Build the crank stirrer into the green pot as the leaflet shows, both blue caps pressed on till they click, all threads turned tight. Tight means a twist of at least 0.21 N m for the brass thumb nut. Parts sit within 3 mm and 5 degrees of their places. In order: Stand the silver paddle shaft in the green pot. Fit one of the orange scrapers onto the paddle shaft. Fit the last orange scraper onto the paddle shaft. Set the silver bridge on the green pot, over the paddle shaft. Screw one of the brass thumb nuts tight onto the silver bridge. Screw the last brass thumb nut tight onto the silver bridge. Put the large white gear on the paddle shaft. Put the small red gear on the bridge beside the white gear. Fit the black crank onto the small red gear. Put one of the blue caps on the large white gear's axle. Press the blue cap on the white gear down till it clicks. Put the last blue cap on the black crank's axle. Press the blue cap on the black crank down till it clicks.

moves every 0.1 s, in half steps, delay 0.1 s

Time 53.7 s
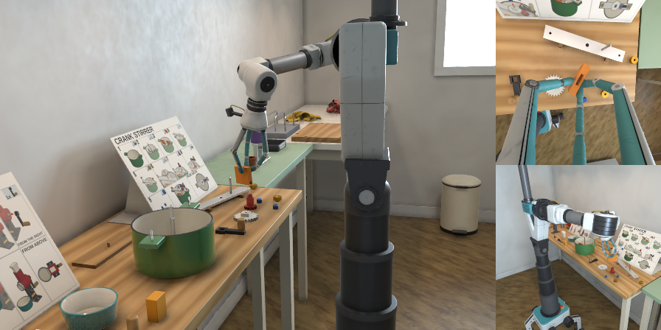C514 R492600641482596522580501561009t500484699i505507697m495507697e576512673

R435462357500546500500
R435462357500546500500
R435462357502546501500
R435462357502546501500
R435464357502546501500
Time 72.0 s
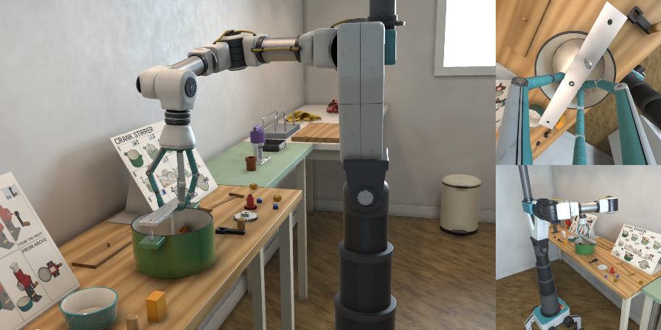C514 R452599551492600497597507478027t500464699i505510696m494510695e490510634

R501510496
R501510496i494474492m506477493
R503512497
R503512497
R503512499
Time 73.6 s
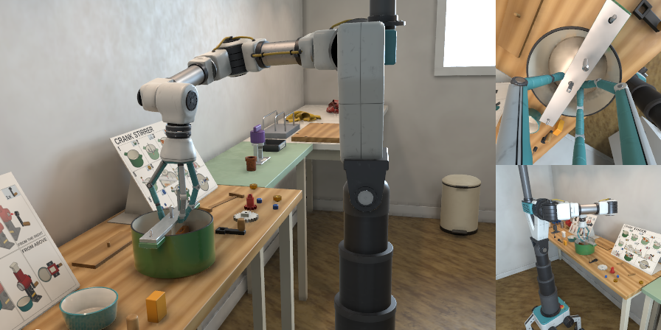C514 R452607551492600497597507478027t500462699i505509695m493509695e490514633

R501498498t500502500i500499500m500499500
R501494498t500499500i501500500m499500500
R501486498t500499500i502500500m498500500
R501468498t500499500i502500500m498500500e502476505
R502444501500498500500t500498500i503500500m497500500e507466511
R509414510500496500500t500493500i514504502m486505502
R518392526500490500500t500494500i521508503m480508503
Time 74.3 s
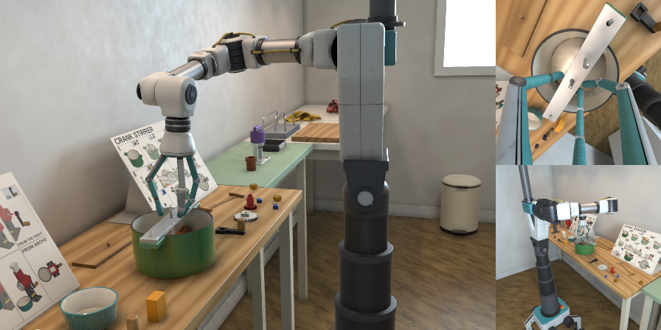C514 R452601551492600497597507478034t500459699i508511695m490511695e490511633

R535396555502480501500t500498500i519507503m482507503
R552416585504472499500t500503500i512504502
R565458607504464499500t500504500m496501501
R569492619505462498500t500504500
R572520624503460497500t500504500i501500500m498500500e616510598
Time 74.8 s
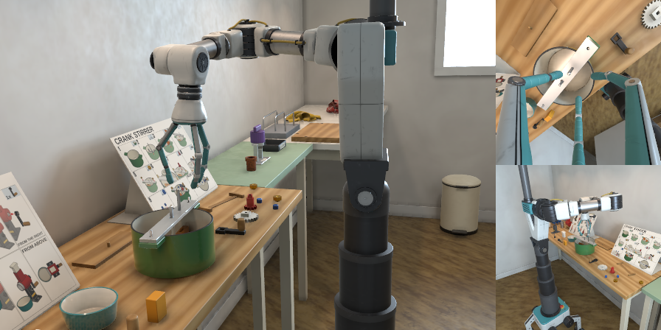C514 R460586565492600497600507494064t500457699i531519699m469518699e500503645

R574534625503458497500t500504500i501500500m499500500
R574540623505458498500t500503500
R574542623505458498500t500502500
R574544623505460498500
R572544622503460497500
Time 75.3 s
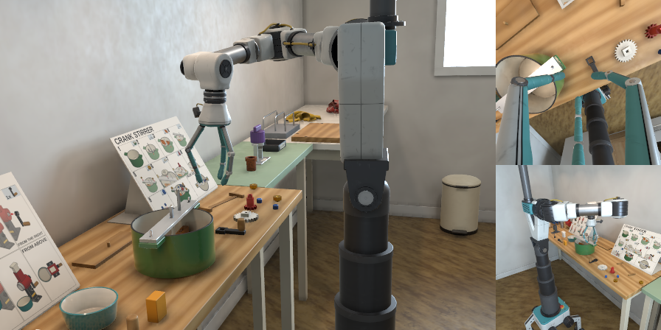C514 R474593590494600497597506522062t500462699i532519699m468518699e524506663

R574544623503460499500
R574544625503458499500e658514541
R574544623503458499500
R572542624505458498500
R572544622505458498500
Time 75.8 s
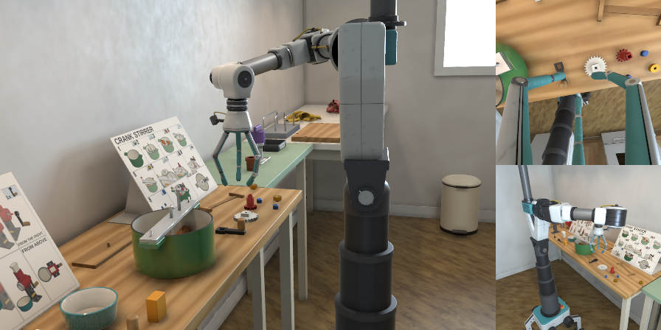C514 R489602615496600497587505548061t500462699i532519699m468518699e554510673

R572544622503458497500
R574544625503458499500
R574542625503458499500
R574542625503458499500
R572542622503460497500
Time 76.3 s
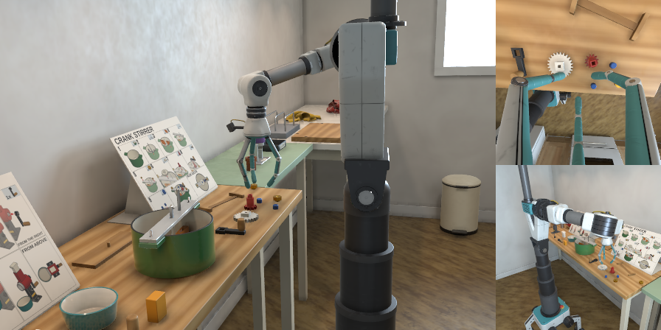C514 R503611640498600498570503571061t500462699i532519699m468518699e581512673

R570540617503462497500
R565538609503464497500
R553530588503470499500e556502482
R541522564503478499500
R523510536502486501500
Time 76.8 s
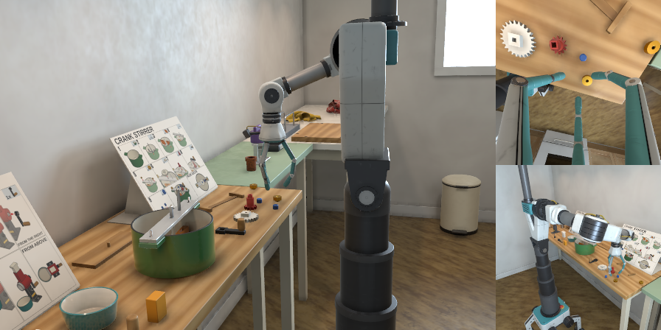C514 R516619661500600499552501586061t500462699i532519699m468518699e597512669

R511504517
hold
hold
hold
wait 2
R501512498t500505500i496498500m504498500
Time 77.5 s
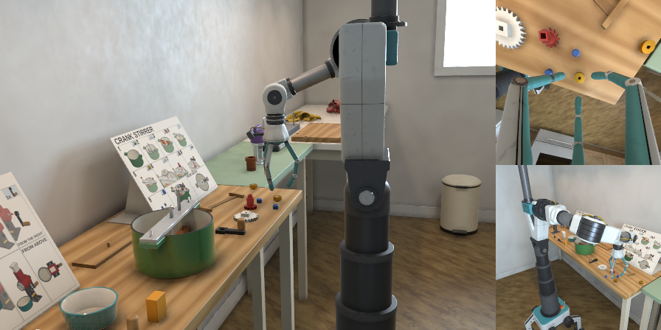C514 R518620665500600499548501588061t500462699i532519699m468518699e600512668

R502528501t500510500m508495500
R502544501t500505500i496498500m504498500
R502550501t500505500i496497500m504498500
R503546499503500499500i496497500m502499500
R503536497t500501500i499499500m501499500
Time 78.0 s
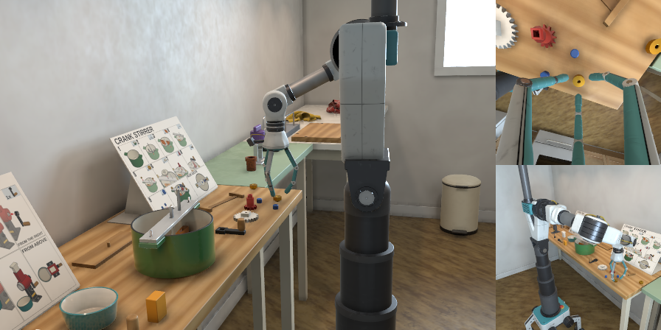C514 R518627665500600499548501588046t500471699i526515699m474515699e598513669

R501522496t500508498i490495498m510494498
R501510496t500501500i499499500m501499500
Rt500506499i493496499m507496499
Rt500496501i504502501m496503501
Ri503502501
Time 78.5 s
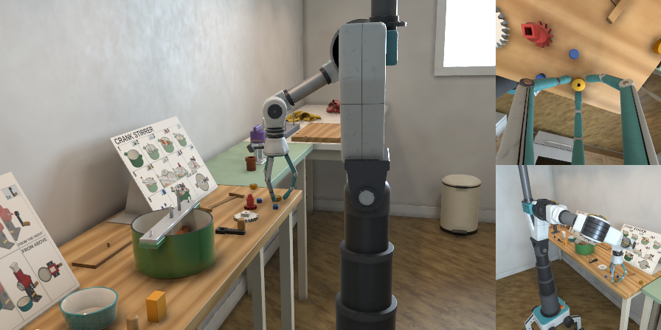C514 R518631665500600500548499588032t500477698i520511699m481511698e595513670

hold
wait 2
Rt500502500i497498500m501499500
Rt500504500i495497500m503498500
Rt500504500
Rt500504500i495497500m503498500
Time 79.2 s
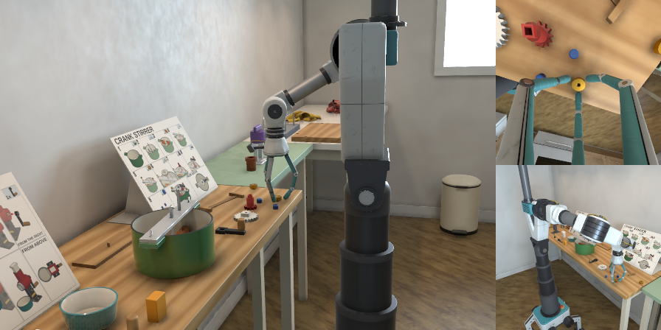C514 R518631665500600500548499588035t500476699i520511700m479512699e595513670

Rt500504500i495497500m503498500
Rt500504500i495497500m503498500
Rt500504501i495497500m503498501
Rt500504500i499500499m503498500
Rt500501500i498499499m501499500
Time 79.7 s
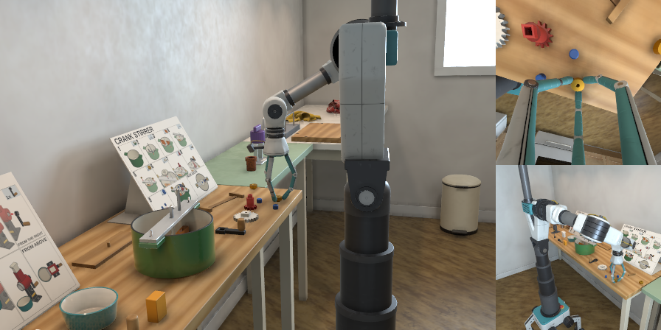C514 R518631665500600500548499588025t500481700i515508700m482510700e595513670

Rt500507497i490494496m508495497
Rt500511496i483490494m515491494
Rt500512496
Ri486491495
hold
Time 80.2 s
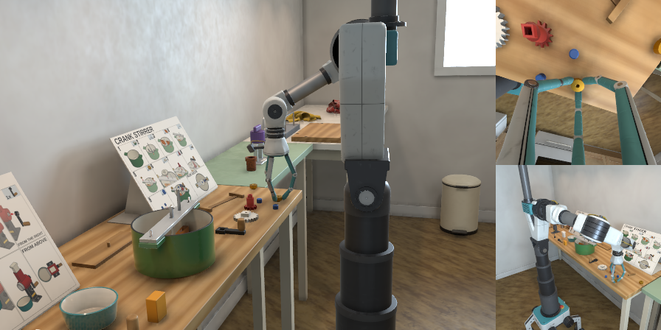C514 R518631665500600500548499588022t500483699i513508699m483510699e595513670

R501494496
R501476496
R498452493500496500500
R487426478500484500500
R474410461500468500500
R461418439498450499500t500512496i484489494m517491494
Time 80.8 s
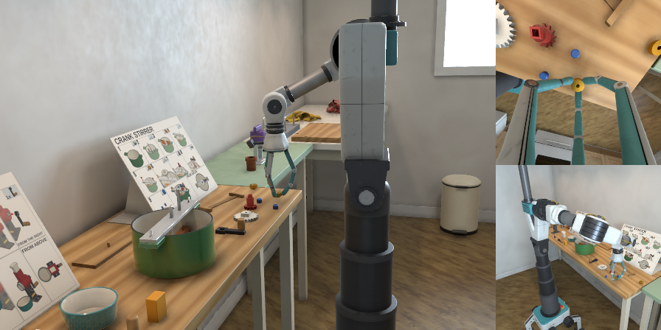C514 R518627665500600500547499588022t500483699i513508699m483510699e597512669

R451436425498436499500t500514495i482488492m519489492
R444454416500426500500t500516495i480487492m521488492
R441464412500422500500
R439466412500422500500t500515495
R439468410498422499500
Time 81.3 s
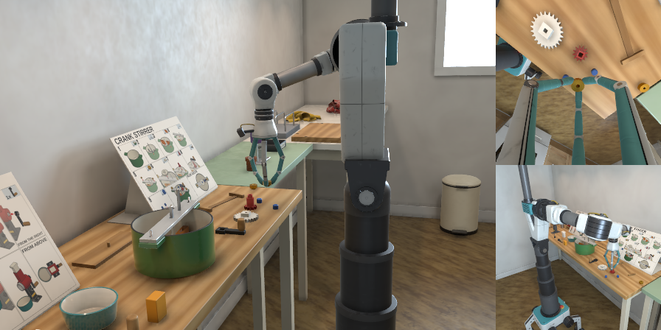C514 R508614651500600500506500600021t500483699i513508699m484510699e589512671

R439468410498424499500e412498513
R441468410498422499500e407492509
R441468410500422500500
R441468410499422502500
R441468410499422502500
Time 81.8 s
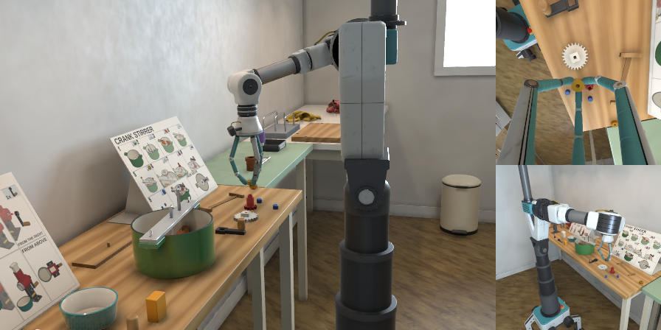C514 R495608634501600500454501589021t500483699i513508699m484510699e571512674

R441468410500424500500
R441468410500424500500
R439468410500422500500e394486481
R439468410499422502500e398484476
R441468410500422500500i480487491m520487491e398484471
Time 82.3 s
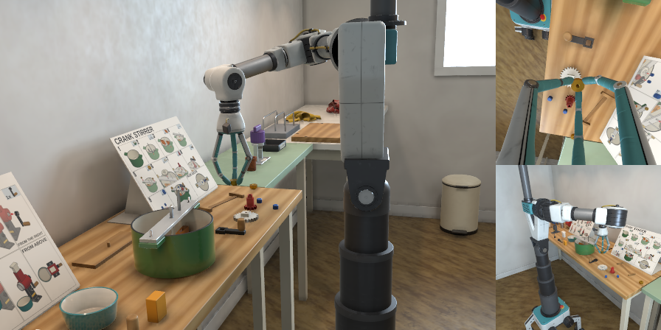C514 R483602617501600500416501554021t500483699i513508699m484510699e549510672

R441468410500422500500e400486465
R441468410500422500500e403488462
R439468410499422502500e405488457
R439468410499422502500e410484454
R441468410499424502500
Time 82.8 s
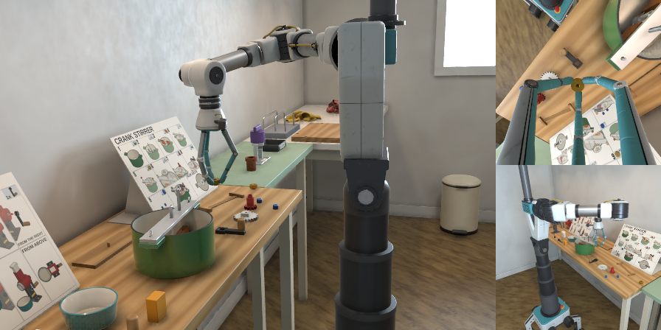C514 R471596601501600500400501503021t500483699i513508699m484510699e528507665

R441468410500424500500
R445478416500428500500
R451490425500434500500
R467512445499452502500
R481524465499472502500
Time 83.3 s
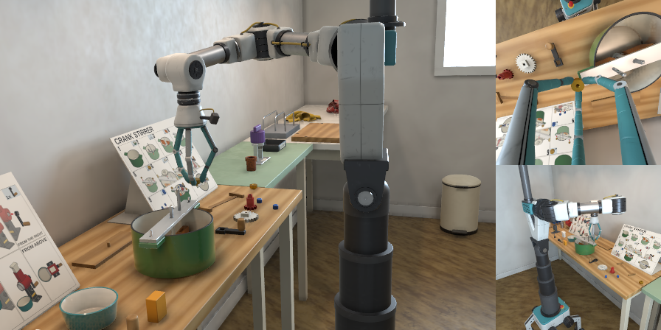C514 R459592584501600500411501454021t500483699i513508699m484510699e510504654

R494524483
R498514493t500510497i486491495m513490495
R499504496500498500500
hold
hold
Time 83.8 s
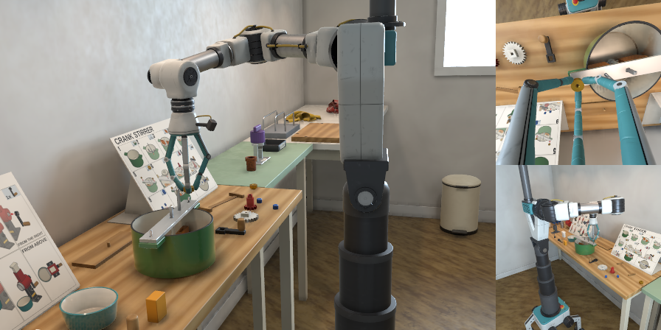C514 R456595580500600500418500443022t500482699i513508699m484509699e506507651

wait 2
R501500496
R501506496
R499510496
R499512496
R499512497
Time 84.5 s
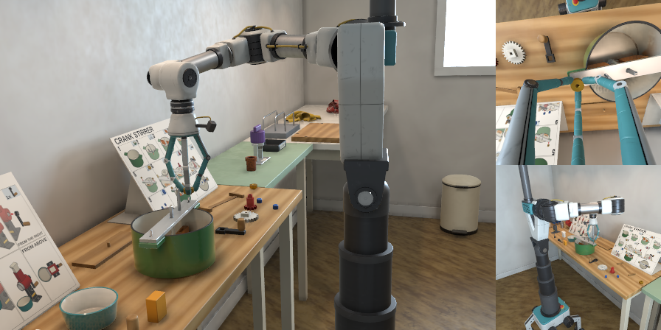C514 R456596580500600500418500443022t500482699i513507700m483509699e506507651

R501514498
R501514498
R503514499
R503512499
R503510499
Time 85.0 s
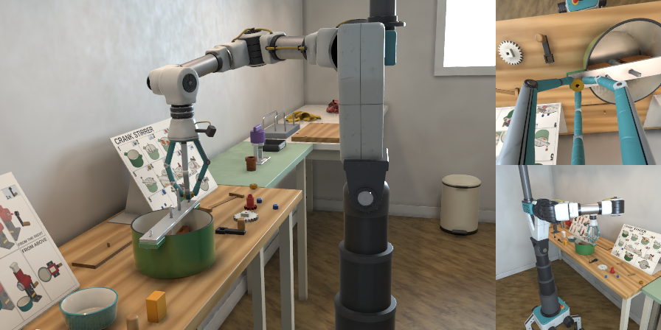C514 R456600580500600500418500443022t500482699i513507700m483509699e505509651

hold
R501502496i487491495m514492495
Rt500512496i486490494m515491494
Rt500514496i484489493m517490494
Rt500516495i482488492m519489492
Rm520489492
R501500498500514500500i482488492
R501500498500536500500
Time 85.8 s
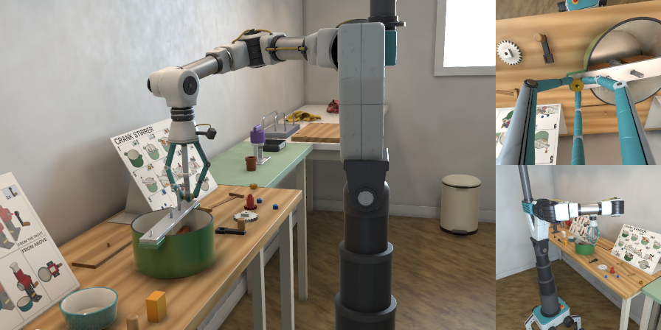C514 R456601580500600500418500443021t500482699i513507699m484509699e505509650

R501500498500570500500e506500507
R501500498500604500500
R501500498500628500500
R501500498500642500500i480489492m519487492
R501502498500648500500e505504504
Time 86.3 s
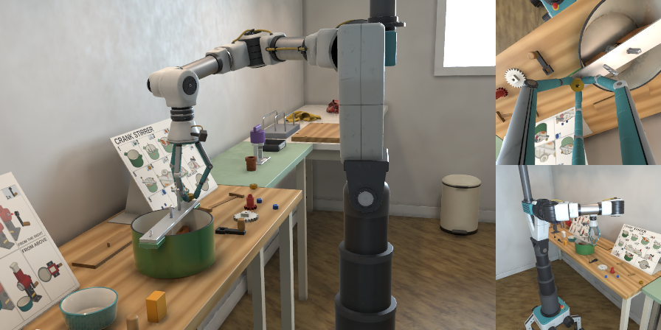C514 R455601580500600500402500478021t500482699i513506699m484510698e505509651

R501502498500650500500
R503500499500650500500
R503502499500648500500e505504504
R503500499500648500500m519486492
R504500499500648500500
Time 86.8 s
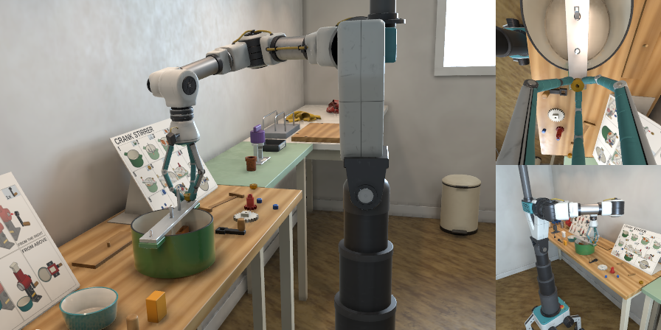C514 R455601580500600500435500576021t500482699i513507699m484510698e506510651

R504500499500650500500e505500504
R505502498500650500500
R505502498500650500500
R505500498500650500500
R506500496500650500500i480489492m518485492
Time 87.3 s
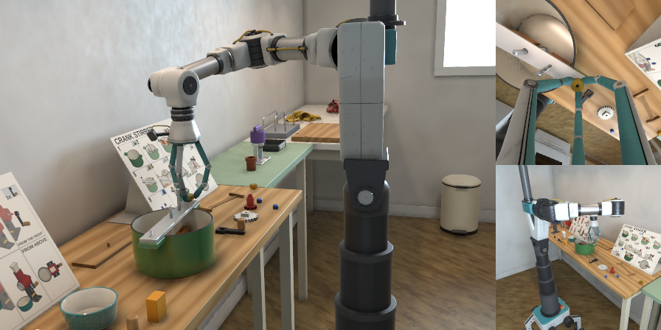C514 R455601581500600500530500596021t500482699i513507699m484509698e506510651

R506502496501650498500e503502503
R506502496501648498500
R505502493500648500500
R505502493500648500500
R505502493500650500500
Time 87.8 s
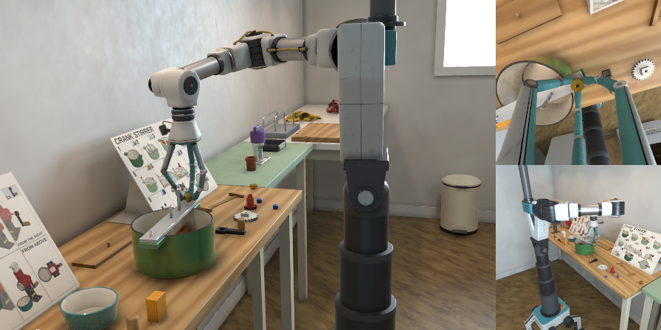C514 R456601581500600500597500526021t500482699i513507699m484509698e506510651

R503502492500650500500
R503502492500650500500e502508501
R503502492500648500500e502506501
R501502492500648500500e500502500
R501502492500650500500e500504500
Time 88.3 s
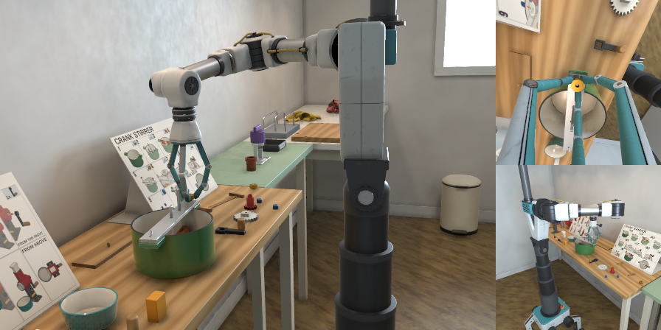C514 R456601581500600500574500432021t500482699i513507699m484509698e506512651

R500502494500650500500e503506503
R500502494500650500500
R500502494500648500500
R499502496500622500500
R499502496500578500500
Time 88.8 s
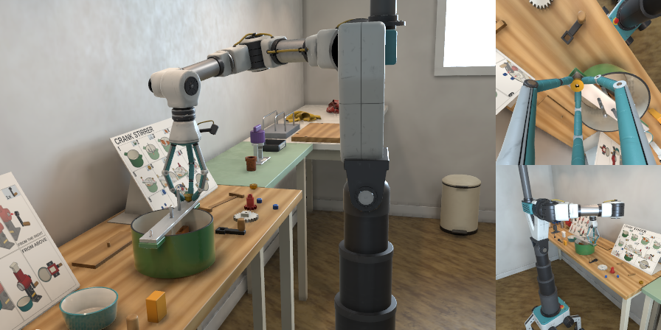C514 R456601580500600500483500402021t500482699i513507699m484508698e506513651

hold
hold
hold
hold
R501498498
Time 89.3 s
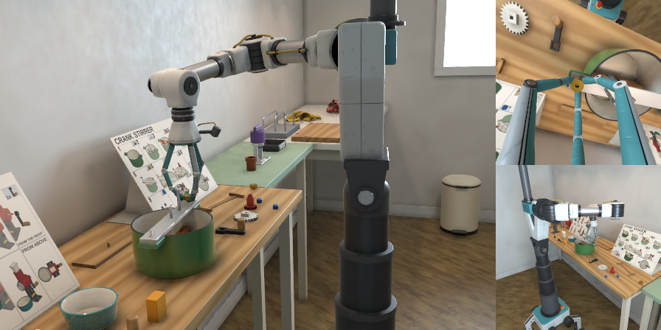C514 R456601580500600500451500413021t500482699i513507699m484508698e506513651

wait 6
R501498498
hold
R501498498500498500500t500511497i488492496m512491496
R501500496500486500500t500502499i497498499m503498499
R501502496500466500500t500499500i501500500m499500500
R501502496500428500500t500499500i501501500m499501500
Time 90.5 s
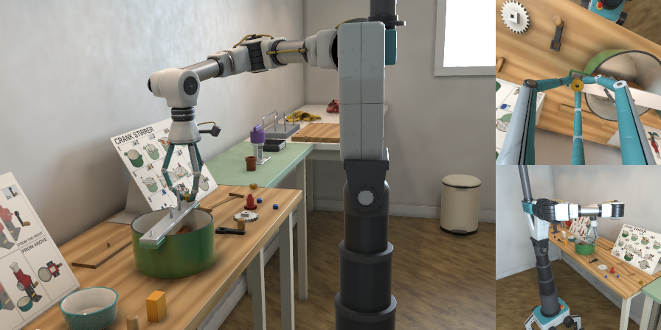C514 R456601580500600500454500411023t500481699i513507700m483509699e506513651

R501502496500392500500t500499500i502501500m499501500
R501500496500366500500t500498500i502501500m498502500
R499498496500354500500m499501500e503496503
R501496496500350500500
R501496498500348500500m501499500
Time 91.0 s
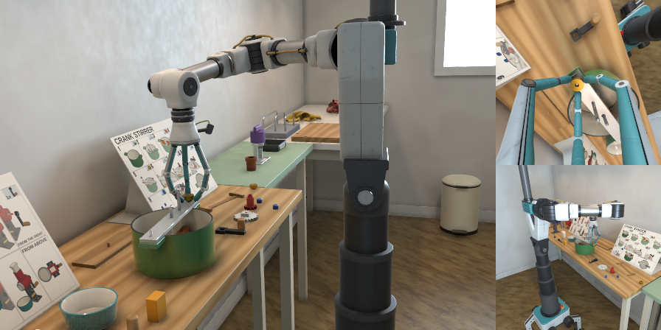C514 R456602580500600500528500404029t500477699i516509700m481510699e506514651

R503498499500346500500e503492503
R503498499500346500500
R501496498500346500500
R501496496500346500500t500501500
R501496498499346502500i500498499
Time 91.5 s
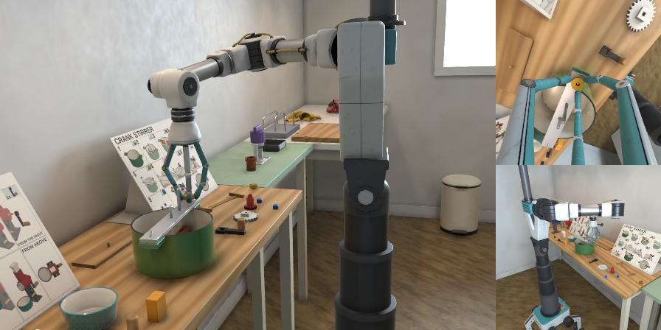C514 R456601580501600500597499475029t500477699i517511700m481509699e506512651

R501496498499346502500t500501500i499497499e505496504
R501496498500346500500
R501496496500346500500
R501498496500346500500i498497499e503492503
R501498496500346500500
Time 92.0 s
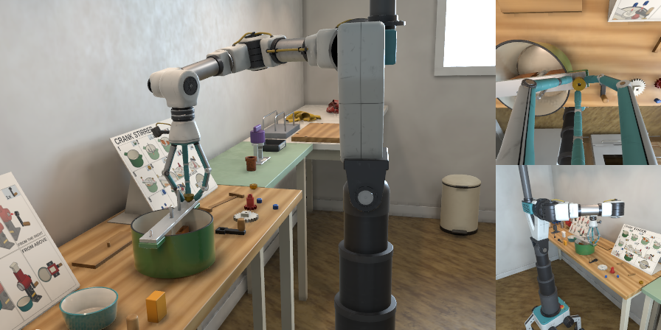C514 R456601580500600500570500571029t500479699i517511700m481509699e506511651

R501498496500344500500i498495499
R501498496500344500500i497496499
R501496498500346500500
R501496498500346500500i496496499e506496507
R503496499500346500500
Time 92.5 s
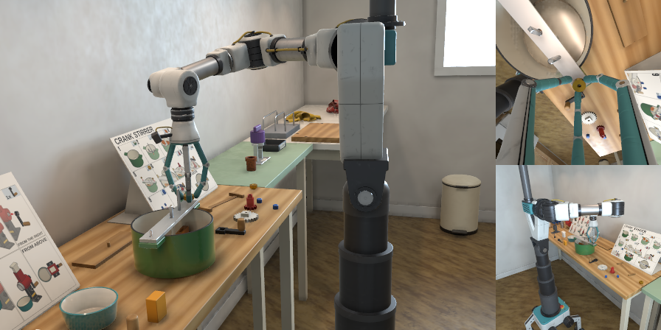C514 R456601580500600500473500596028t500479699i517508699m481509699e506511651

R503498497500346500500
R503496497500346500500
R503498497500346500500e502496501
R503498499500346500500
R501498498500346500500i498498499
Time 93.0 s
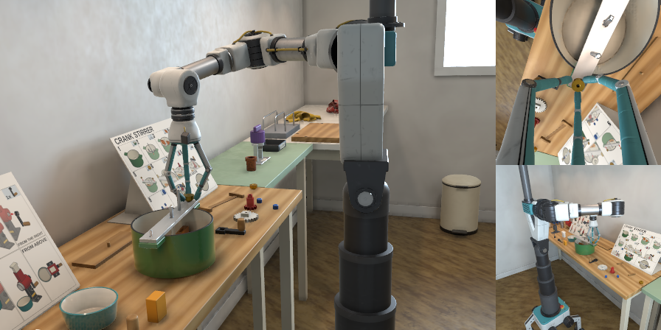C514 R456601580500600500403500526027t500479699i516508699m481509699e506510651

R501498498500346500500i498499499
R501498498500360500500
R503496499500400500500
Ri499499500
hold
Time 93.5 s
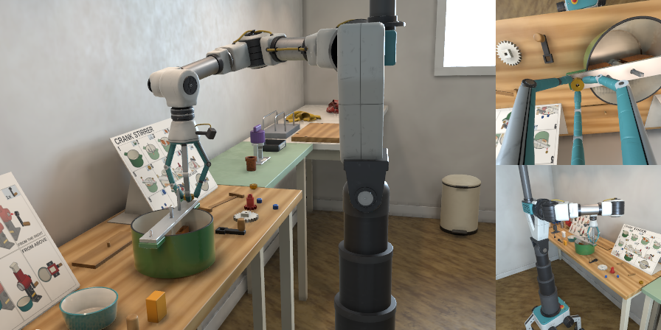C514 R456601580500600499420500440027t500479699i515508699m481509699e506510651

Ri500499500
hold
hold
R501498496502506501500t500503500i500501500m503500500
R501498496502514501500t500504500m504499500e500496500
R501498496500528500500t500504500
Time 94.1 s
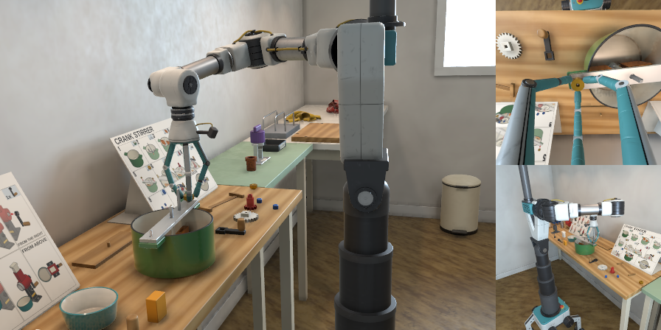C514 R456601580500600500423500436027t500479699i516509699m482509699e506510651

R501498496500544500500t500502499i497498499
R501500496500572500500t500508497i490494496m510494496
R501500496500598500500t500514495i482490493m517489493e503498503
R503498499500622500500t500516495i481490493m519486492
R503498499500638500500t500515495
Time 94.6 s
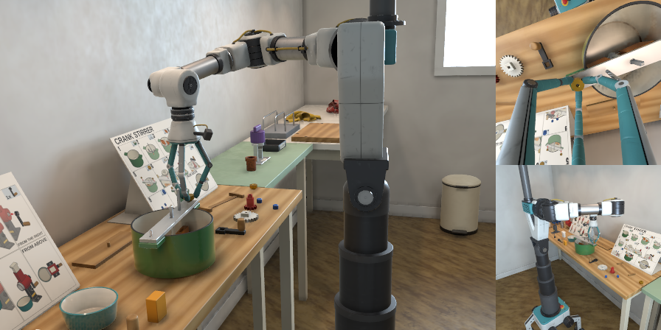C514 R456601580500600500406500467022t500482698i514508698m485510699e506510651

R503498499500648500500
R503498497500652500500
R503498497500652500500i481490493m518485492e502502501
R503498497500652500500
R503498497500652500500
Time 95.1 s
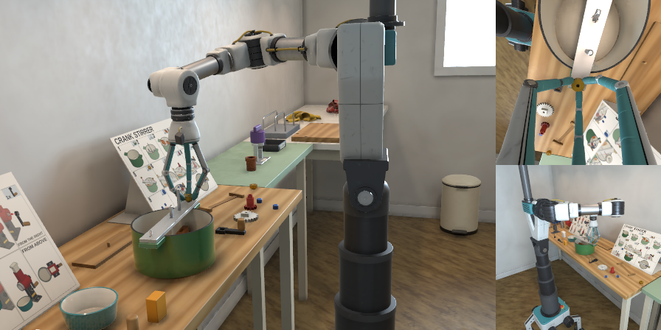C514 R455601580500600500419500559021t500483698i514508698m485510699e506510651

R503498497500654500500
R503498497500654500500t500513496i481490493m518483492
R504498495500654500500e503500503
R504498495500652500500
R504498495500652500500
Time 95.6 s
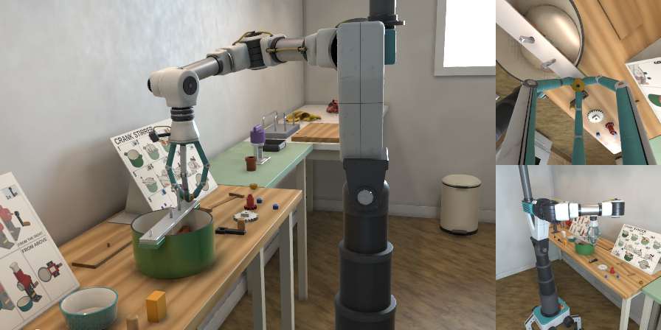C514 R455601581500600500510500600021t500483698i514508698m485510699e506511651

R504498495500652500500
R503498492500652500500
R503498492500652500500i480491493m517483492
R503498492500654500500e502504501
R503498492500654500500e502502501
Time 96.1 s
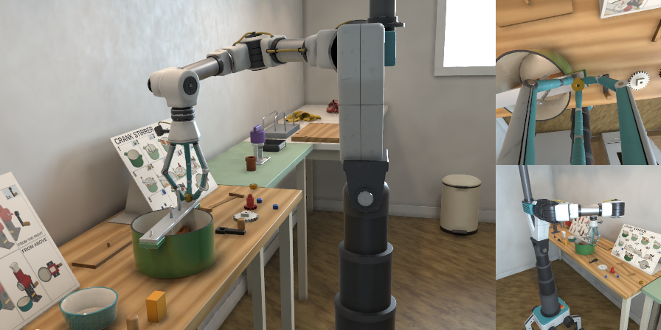C514 R456601581500600500590500543021t500483698i514508699m485510699e506511651

R501498492500654500500e503500503
R500498494500652500500
R500498494500652500500
R500498494500652500500
R498498493499654502500
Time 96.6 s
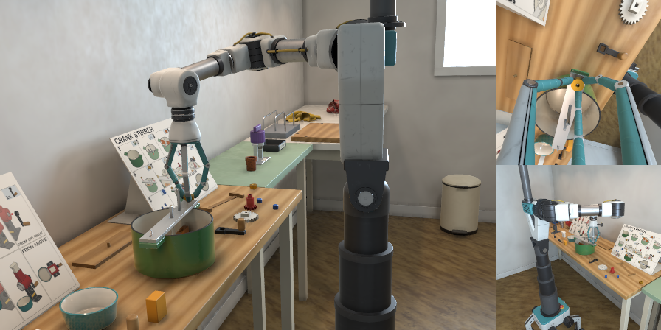C514 R456601581501600500583500444021t500482698i513508698m485509699e506512651

R498498495501654503500e505504504
R498498495502654501500
R499498496500652500500
R499498497500644500500i481492493m517484492
R499498497500606500500
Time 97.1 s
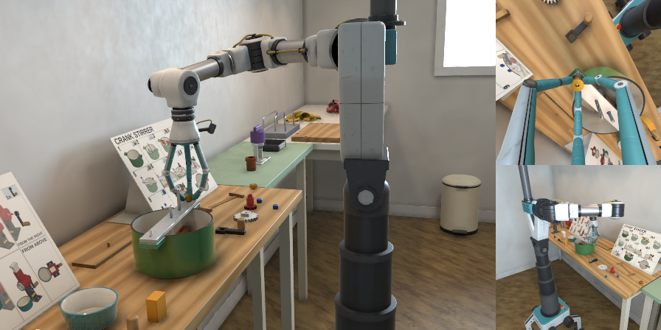C514 R456601580500600500494500400021t500482699i513507698m484508699e506513651

R499498497500562500500
Re503494503
hold
Ri483491494
hold
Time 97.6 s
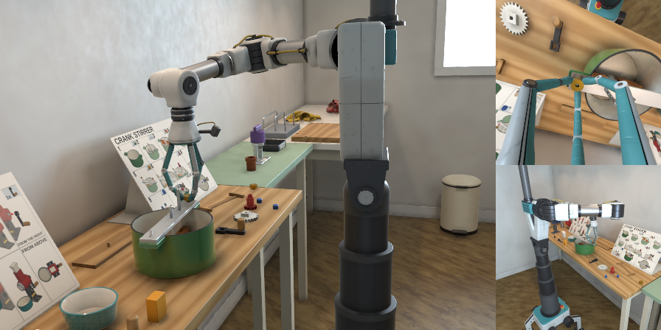C514 R456601580500600500450500413021t500482698i512508698m484508699e506513651

hold
R500498500502488501500t500511497i487493495m514489494
R500498500502472501500t500504499i496498498m505496498
R500498500500434500500t500499500i501500500m499500500
R500498500500398500500t500499500i501500500m499501500
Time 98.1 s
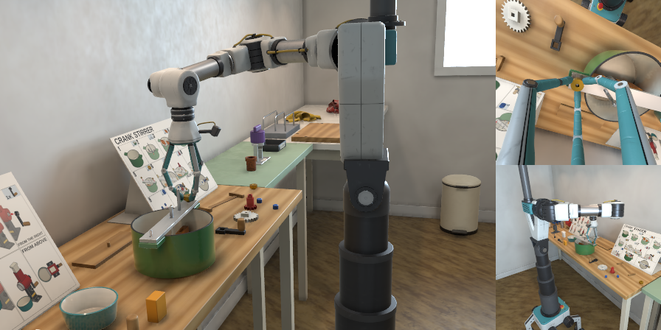C514 R456601580500600500457500410023t500481699i513509699m483508699e506513651

R501498498500372500500t500498500i501500500m499501500
R501498498500362500500i501500500m499501500
R503498497500358500500e503494503
R503498499499358502500
R501498498499356502500t500501500i500498499m499500500
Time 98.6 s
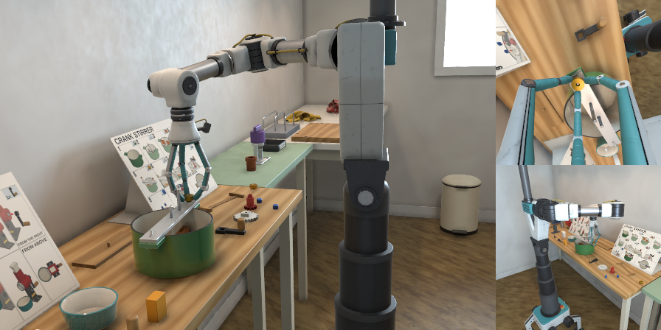C514 R456601580501600500539500408028t500478699i515511699m481509699e506513651

R501498498500356500500
R501498496500356500500
R501498496500358500500e500492500
R501498496500358500500i499498500
R501496498499358502500i498497500
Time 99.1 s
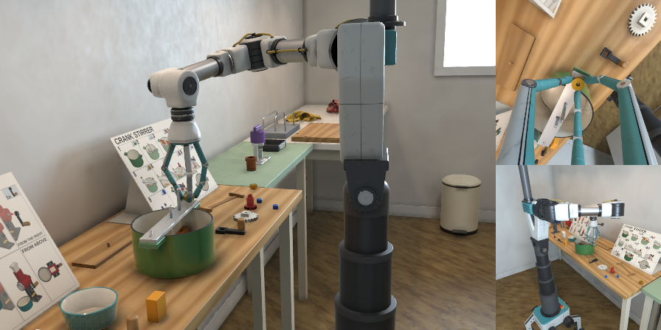C514 R456601580501600500598499480028t500479699i516510699m481509699e506512651

R501498496499356502500
R501498498499356502500
R501498496500356500500i498496499e503496503
R501498496500356500500
R501498496500356500500
